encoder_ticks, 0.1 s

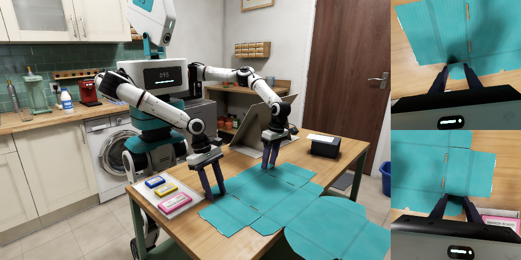R joints 95 14 -124 76 -93 46 67, 592 -67 20, 31 10 -95, 2 -100 -9, 49. L joints 88 27 -117 51 -66 72 20, 575 258 18, -10 -8 -99, 2 -100 8, 49. Torso joints 396. Base. Camera 1118 -525 504, -77 55 -32, 59 80 -4
3123,2208,637,2913,993,2571,2805,49,3054,2352,715,2633,1297,2863,2280,49,396,0,0,2048

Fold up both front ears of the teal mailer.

3138,2228,662,2933,1014,2566,2787,48,3069,2373,740,2650,1322,2876,2266,48,396,0,0,2048
